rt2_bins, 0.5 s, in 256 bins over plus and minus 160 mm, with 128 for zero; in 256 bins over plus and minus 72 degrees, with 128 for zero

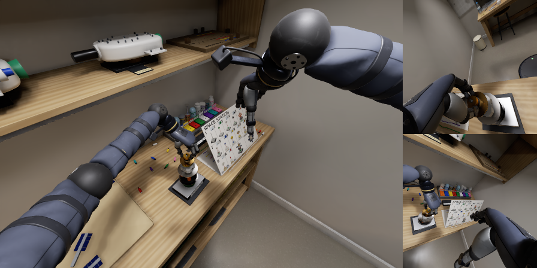R 493 -130 527, 0 0 -100, 100 0 0, 96, tips 15 -12 123, 21 106 124, 4 106 125, -13 107 122, -28 104 102. L 621 42 237, 0 0 -100, 24 97 0, 25, tips 17 -26 124, 24 -65 125, 6 -66 125, -10 -40 59, -22 -40 53. Base. Head -2 41. Camera 135 -4 775, 76 -3 -65, -3 -100 0

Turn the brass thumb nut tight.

0 128 128 128 128 128 128 0 128 128 128 128 128 128 128 128 128 128 128 128 128 128 128 128 129 128 129 128 209 176 128 129 128 128 126 128 128 127 128 128 128 130 128 129 130 128 128 128 128 128
